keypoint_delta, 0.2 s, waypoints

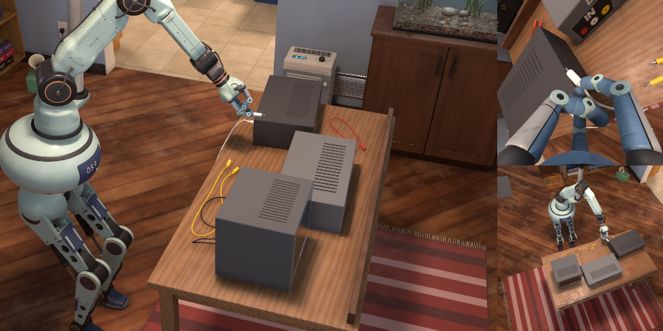R 48 1137 1904, 67 74 -9, -74 66 -13, 15, tips 0 27 100, 9 4 143, -8 3 143. Base. Camera 1307, 2 58 81, 100 -3 0

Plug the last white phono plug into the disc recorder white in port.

R518539487492503476514484482t500500500i491499496m508499496 B500500500
